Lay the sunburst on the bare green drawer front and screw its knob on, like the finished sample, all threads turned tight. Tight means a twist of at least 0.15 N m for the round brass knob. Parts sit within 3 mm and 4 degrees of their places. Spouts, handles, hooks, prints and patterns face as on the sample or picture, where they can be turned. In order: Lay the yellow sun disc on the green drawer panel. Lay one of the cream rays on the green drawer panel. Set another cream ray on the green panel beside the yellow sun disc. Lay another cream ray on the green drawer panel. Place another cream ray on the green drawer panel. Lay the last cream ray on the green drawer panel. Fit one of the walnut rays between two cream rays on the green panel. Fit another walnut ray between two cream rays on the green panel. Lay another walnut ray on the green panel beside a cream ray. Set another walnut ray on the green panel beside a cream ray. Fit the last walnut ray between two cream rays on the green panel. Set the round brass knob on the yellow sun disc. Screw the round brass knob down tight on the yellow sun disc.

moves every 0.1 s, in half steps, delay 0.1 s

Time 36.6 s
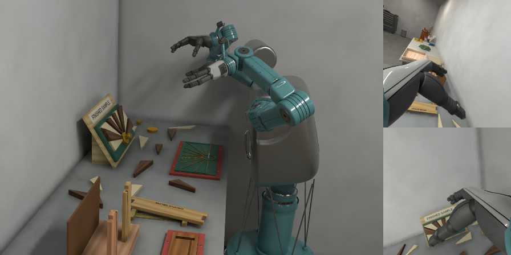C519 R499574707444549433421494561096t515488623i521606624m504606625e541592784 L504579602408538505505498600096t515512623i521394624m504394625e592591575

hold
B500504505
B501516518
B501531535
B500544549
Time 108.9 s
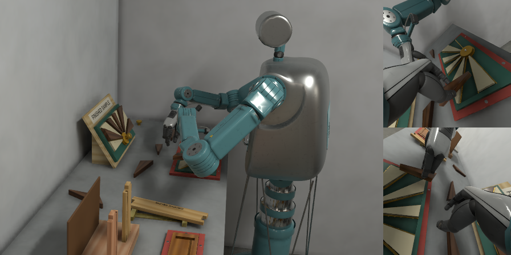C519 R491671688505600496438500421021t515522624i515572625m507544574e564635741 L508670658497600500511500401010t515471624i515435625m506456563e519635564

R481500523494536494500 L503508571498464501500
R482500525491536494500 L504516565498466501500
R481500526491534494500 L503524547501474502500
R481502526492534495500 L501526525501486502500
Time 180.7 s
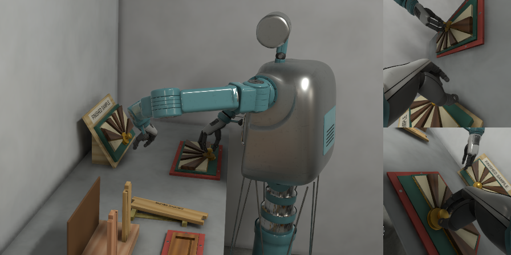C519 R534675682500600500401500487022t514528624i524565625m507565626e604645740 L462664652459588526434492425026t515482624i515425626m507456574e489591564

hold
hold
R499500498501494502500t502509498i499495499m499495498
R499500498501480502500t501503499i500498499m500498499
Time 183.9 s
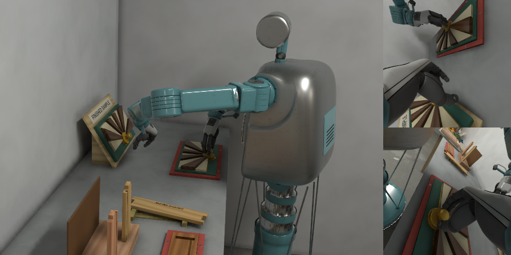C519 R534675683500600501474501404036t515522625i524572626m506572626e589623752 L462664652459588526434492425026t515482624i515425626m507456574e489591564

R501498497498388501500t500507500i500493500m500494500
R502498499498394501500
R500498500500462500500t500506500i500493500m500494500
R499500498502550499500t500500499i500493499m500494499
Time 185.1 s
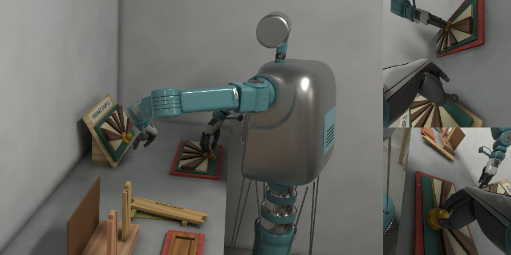C519 R534675682501600500415501447022t514528625i524564626m507565626e602637748 L462664652459588526434492425026t515482624i515425626m507456574e489591564

R500500500501548502500t501499500i500502500m500501500
R500500500501460502500t501498500i500502500m500502500
R502502499500404500500t501498500i500502500m500502500
R500500500500388500500t500496500i500504500m500504500
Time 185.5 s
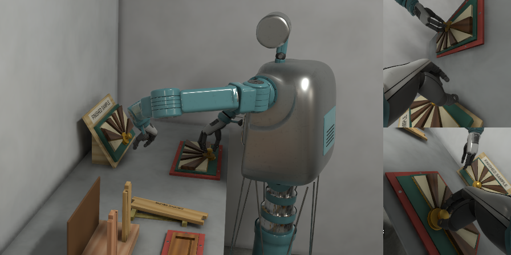C519 R534675682500600501410501456026t515526625i524566626m506567626e602635750 L462664652459588526434492425026t515482624i515425626m507456574e489591564

R500498500500388500500t500496500i500505500m500506500
R498498501497392499500m500504499
R498500501497392499500i499502500
R499500498500388500500t500503500i499498500m500498500
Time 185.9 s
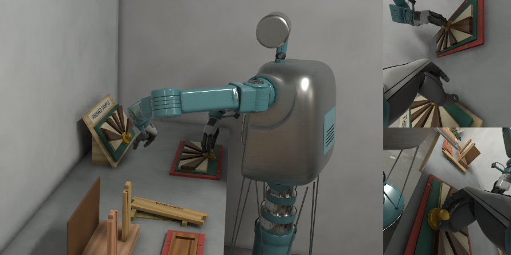C519 R534675683500600501470501405035t515522625i524571626m506572626e590624753 L462664652459588526434492425026t515482624i515425626m507456574e489591564

R501498497500386500500t500507500i499494500m500495500
R501498497499388498500i500494500
R500498500499446498500t500506500i500494500m500494500
R500500500500534500500t500500499i500494500m500495500
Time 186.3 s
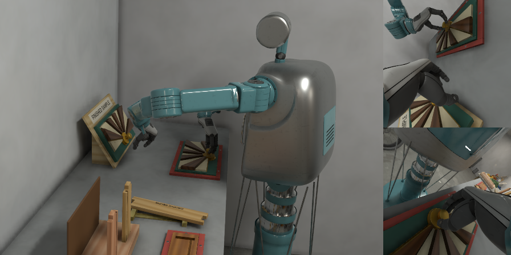C519 R534675682500600500545500411026t516526625i524566626m506568625e576622745 L462664652459588526434492425026t515482624i515425626m507456574e489591564

R500502500501592502500i500499500m500495500
R500500500501610502500t500503499i500497499m500499499
R500500500500612500500t501509499i499496499m500498499
R500500500500610500500t501513498i499494498m500496498e574524518
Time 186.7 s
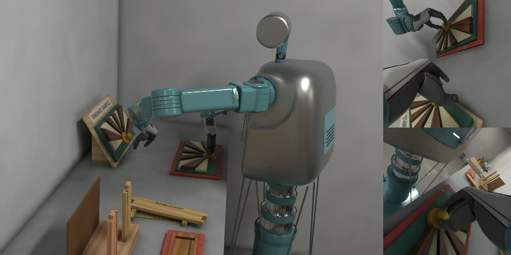C519 R534675682500600501483501401024t515526624i524565626m506565626e591624753 L462664652459588526434492425026t515482624i515425626m507456574e489591563

R502500499498608501500t502515497i499492498m500494498e569550494
R502500499498610501500
R500500500500612500500
R500500500501614502500
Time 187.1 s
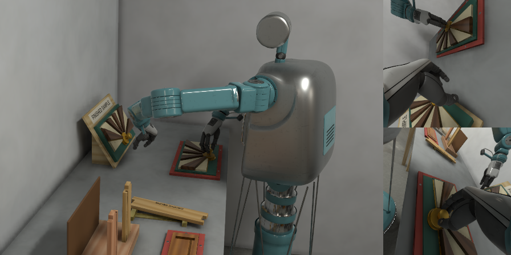C519 R534675682501600500417501444022t514528625i525564626m507565625e602636749 L462664652459588526434492425026t515482624i515425626m507456574e489591564

R500500500501590502500
R500498500501546502500
hold
R500500500500500500500t502511497i498493498m500495498
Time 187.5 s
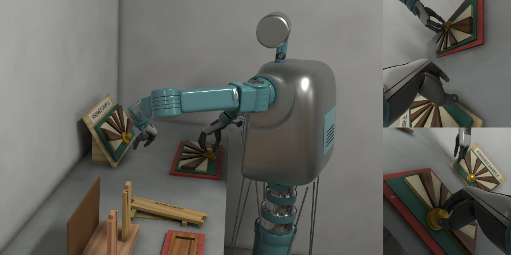C519 R534675682500600500400500492022t515528625i525564626m507565625e603644740 L462664652459588526434492425026t515482624i515425626m507456574e489591564

Rt502509497i498494498m500496498
hold
R500500500500496500500t501505499i500497499m500498499
R502500499500490500500t499500500i501500500m500500501
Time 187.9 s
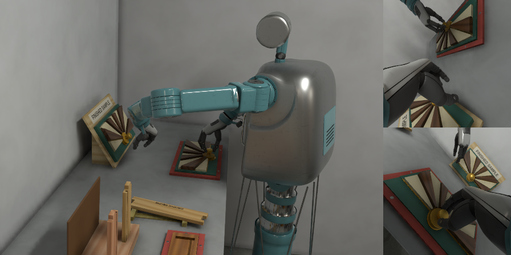C519 R534675682500600500400500491023t515527624i524565626m507565625e603644741 L462664652459588526434492425026t515482624i515425626m507456574e489591564

R502500499500468500500t499499500i501501500m500501500
R501502497502434499500t499499500i500502500m500502500
R500502500500408500500t500498500i500502500m500502500
R500500500499396498500t500497500i500503500m500503500
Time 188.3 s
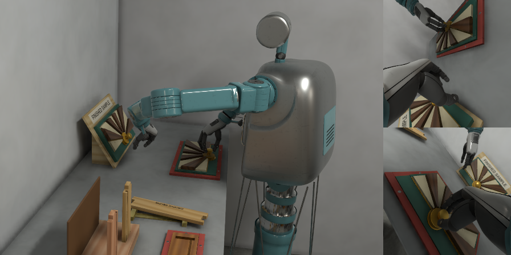C519 R534675682500600501409501458026t515526624i525566626m507567625e602636749 L462664652459588526434492425026t515482624i515425626m507456574e489591564

R500500500499390498500t500495500i499506500m500507500
R498500501498388501500t500497500m500506500
R498498501497388499500i499503500m500503500
R500498500499388498500m500499500
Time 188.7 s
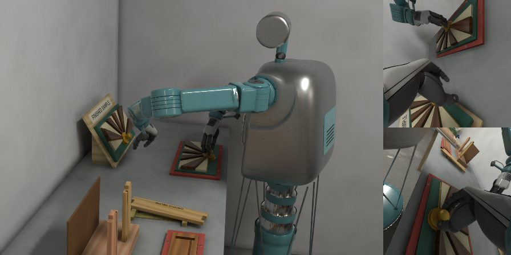C519 R534675683500600501468501405036t515522624i524572626m507573626e591624752 L462664652459588526434492425026t515482624i515425626m507456574e489591564

R499498498500388500500t501506500i500493500m500494500
R501500497500386500500
R502498499499436498500i500493500m500494500
R500498500499526498500t500499500i500493500m500494500
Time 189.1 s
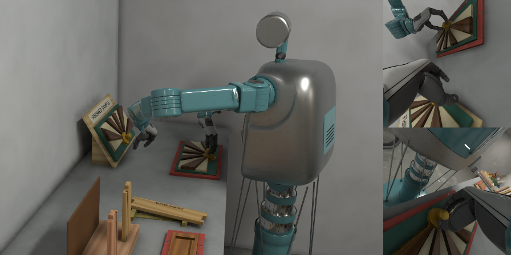C519 R534675682500600500545500411027t516526625i524566626m507568626e576622744 L462664652459588526434492425026t515482624i515425626m507456574e489591564

R501502502500590500500t499500500i500498500m500494500
R501502502501610502500m500494500
R501502502501612502500t501507498i499495498m500498498
R501502502500610500500t502514497i499492498m499495497
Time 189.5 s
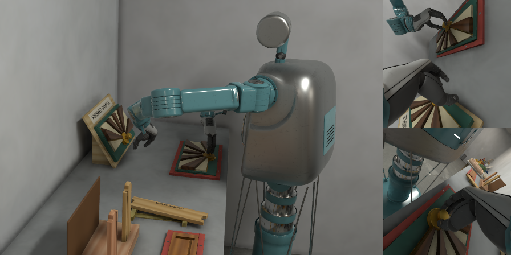C519 R534675682500600501485501401025t515525625i524565626m507564626e591625752 L462664652459588526434492425026t515482624i515425626m507456574e489591563

R501500502500608500500t502518495i499490497m499493496
R502500499500606500500
R502500499499608503500t501509498i499494498m500495498
R500500500499612503500t500501500i499499500m500499500
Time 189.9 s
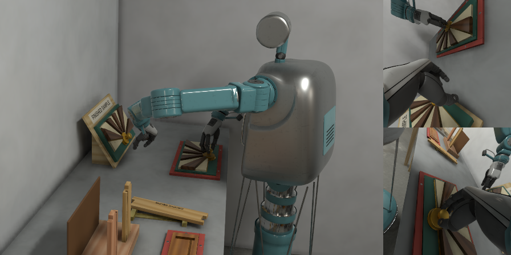C519 R534675682501600501420501441022t514528624i525564626m506565625e601634750 L462664652459588526434492425026t515482624i515425626m507456574e489591564

R500498500499580503500t500498500i500501500m500501500
R500498500500496500500t500498500i500502500m500502500
R502500499502422499500t501498500i500502500m500502500
R501502502500392500500t501497500i500503500m500503500
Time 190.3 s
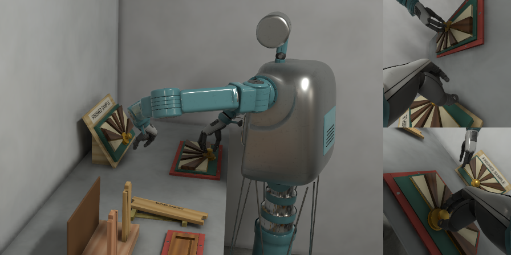C519 R534675682501600500407501463026t514525624i525566626m506567625e601635749 L462664652459588526434492425026t515482624i515425626m507456574e489591564

R500500500498388501500t501496500i499507500m500506500
R498498501498390501500t500498500m501506500
R498498501498392501500t500499500i499504500m500503500
R499498498499390498500
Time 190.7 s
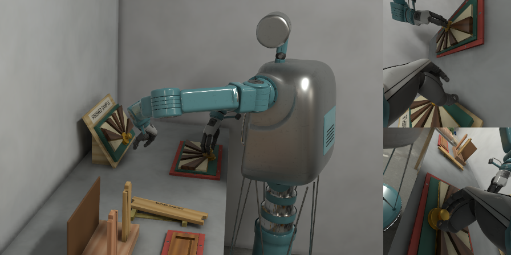C519 R534675683500600501463501407035t515522624i524572626m506573626e591623754 L462664652459588526434492425026t515482624i515425626m507456574e489591564

R499498498499388498500t500505500i500493499m500495499
R499498498499388498500m500494499
R501498497500414500500t500505500i500493500m500495500
R502500499500496500500t500504500i500495500m500496500
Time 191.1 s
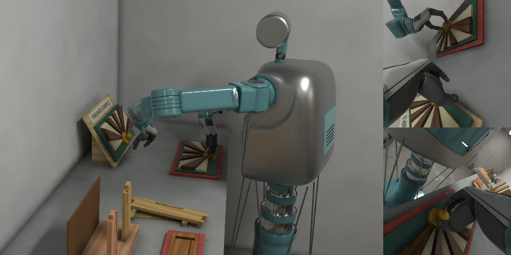C519 R534675682500600500540500408027t515526624i524567625m506568625e575620745 L462664652459588526434492425026t515482624i515425626m507456574e489591564

R501502502500574500500t500499500i500495500m500496500
R501502502500608500500i500499500m500495500
R500500500500612500500t501502499i500498499m500501500
R500500500500610500500t501509498i499496499m500498499e577524523
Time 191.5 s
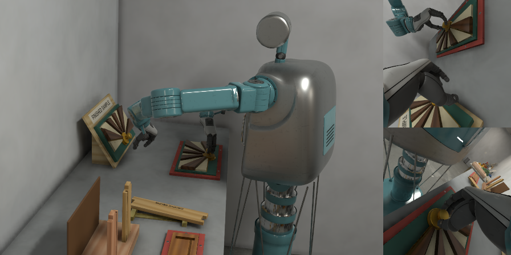C519 R534675682500600500492501400026t514525625i524565626m506565626e589623753 L462664652459588526434492425026t515482624i515425626m507456574e489591564

R501500502500608500500t502515497i499492498m500495498e572542503
R502500499501608502500t502517496i499491497m500492497
R500500500501610502500t502512497i499493498m500494498
R500500500499612503500t501503499i499498499m500498499
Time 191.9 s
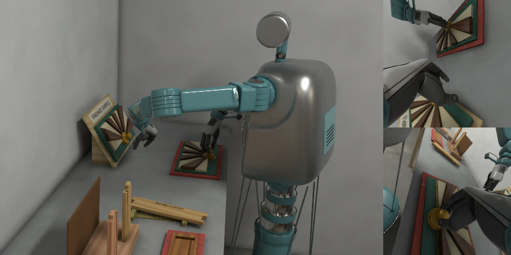C519 R534675682501600501423501436022t514528624i525564625m507566625e601633751 L462664652459588526434492425026t515482624i515425626m507456574e489591564

R500498500499598503500t500498500i499501500m500501500
R500498500499522503500t500498500i500502500m500502500
R500500500500438500500t500497500i500502500m500502500
R500502500502396499500t500497500i500503500m500503500
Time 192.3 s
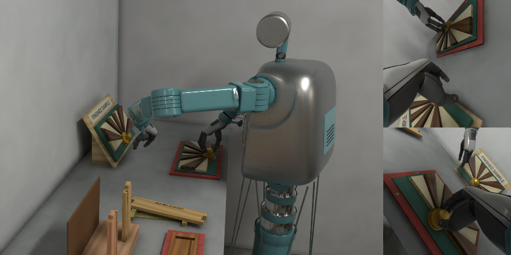C519 R534675682500600500405500468027t514525624i524567626m507567625e602636748 L462664652459588526434492425026t515482624i515425626m507456574e489591564

R500500500500388500500t500497500i500504500m500504500
R500498500498390501500m500504500
R498498501497392499500i500503500m500502500
R497498499497390499500t501499500
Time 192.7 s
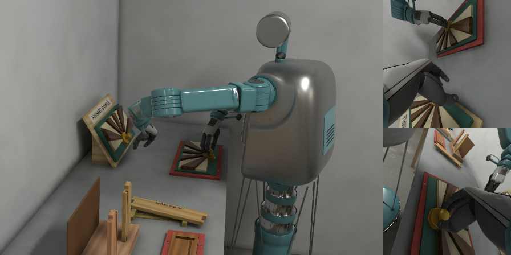C519 R534675683500600501457501410033t514523624i524570626m507572625e593624754 L462664652459588526434492425026t515482624i515425626m507456574e489590564

R497498499497388499500t501502500i500497500m500498500
R499498498500386500500t501505500i500494500m500495500
R501498497500396500500t500504500m500495500
R501498497500470500500t500504500i500494500m500495500
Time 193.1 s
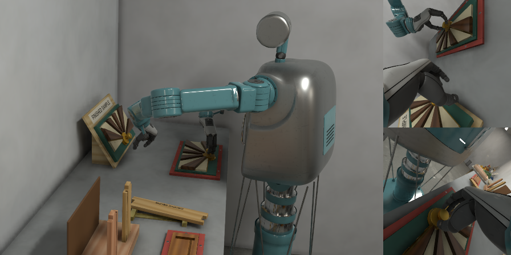C519 R534675682500600500536500407028t515525624i524567626m507569625e576621745 L462664652459588526434492425026t515482624i515425626m507456574e489590564

R500500500500558500500t500499500i500494500m500495500
R501502502500602500500t500499500i500499500m500495500
R501502502500612500500m500498500
R500502500500612500500t501506499i499496499m500498499
